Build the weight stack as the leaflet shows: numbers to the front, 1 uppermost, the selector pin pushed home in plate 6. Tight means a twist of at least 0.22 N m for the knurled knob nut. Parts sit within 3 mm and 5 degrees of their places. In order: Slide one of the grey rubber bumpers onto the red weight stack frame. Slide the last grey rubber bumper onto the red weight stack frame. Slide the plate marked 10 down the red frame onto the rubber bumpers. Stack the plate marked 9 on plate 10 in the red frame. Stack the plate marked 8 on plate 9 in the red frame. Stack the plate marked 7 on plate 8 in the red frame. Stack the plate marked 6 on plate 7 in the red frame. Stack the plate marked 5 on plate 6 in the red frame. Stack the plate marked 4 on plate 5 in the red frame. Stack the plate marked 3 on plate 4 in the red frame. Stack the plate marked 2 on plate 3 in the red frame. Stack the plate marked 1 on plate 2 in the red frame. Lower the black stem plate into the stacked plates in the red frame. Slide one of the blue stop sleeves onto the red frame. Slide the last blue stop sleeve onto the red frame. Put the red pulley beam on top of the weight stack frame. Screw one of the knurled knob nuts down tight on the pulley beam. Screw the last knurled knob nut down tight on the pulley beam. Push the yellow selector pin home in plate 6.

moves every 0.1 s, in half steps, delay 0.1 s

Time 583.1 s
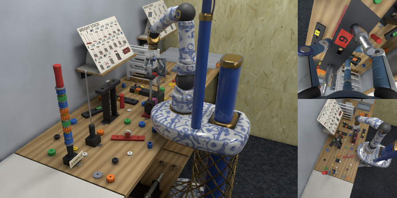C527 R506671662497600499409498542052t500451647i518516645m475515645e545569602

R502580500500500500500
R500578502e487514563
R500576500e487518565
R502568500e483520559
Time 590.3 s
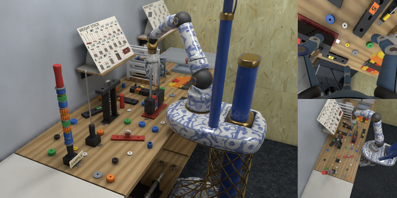C527 R506691701500600500546500589120t500432646i559534646m441534647e547587643

R493508511
R485520525
R475534542
R468546555
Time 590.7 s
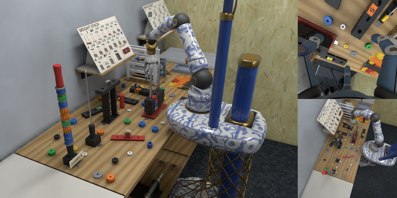C527 R504694704501600500546500589120t500432646i559534646m441534647e545589645

R460558568
R454564573
R456568572
R461568562
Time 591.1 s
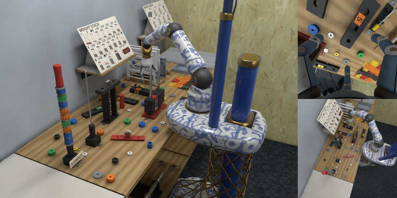C527 R496706719501600499546501589120t500432646i559534646m441534647e538604657

R473564545
R481556530
R488544517
R495530508
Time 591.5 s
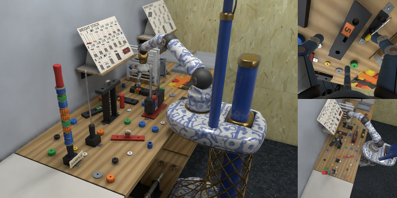C527 R491719727501600499546500589120t500432646i559534646m441534647e532622665

R500516502
hold
hold
hold
hold
